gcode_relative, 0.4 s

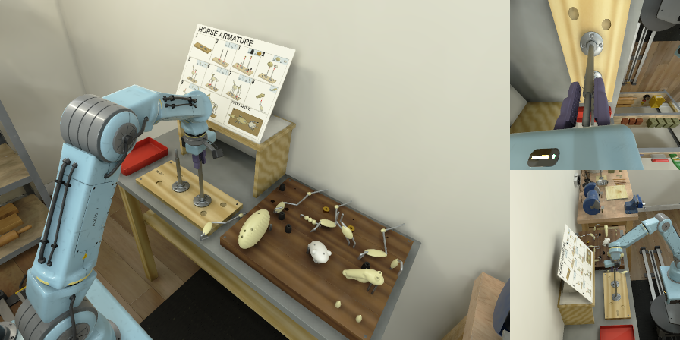R 552 112 150, 0 0 -100, -98 -20 0, 22. Base. Camera 65 -464 714, 64 46 -61, 62 -78 6

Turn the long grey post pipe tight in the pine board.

G91 G1 X3.9 Y-5.2 Z0.4 A0.0 B-0.3 C39.2 S13.5
